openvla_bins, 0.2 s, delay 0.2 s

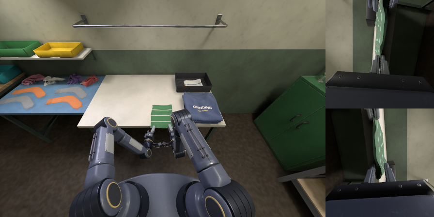R 56 151 927, -24 -65 72, 0 -74 -67, 24. L -72 156 925, 21 -66 72, 0 74 67, 3. Base. Head 0 49. Camera 1604, 0 -66 -75

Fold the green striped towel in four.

128 128 128 128 128 128 46 128 128 128 128 128 128 9 128 128 128 128 128
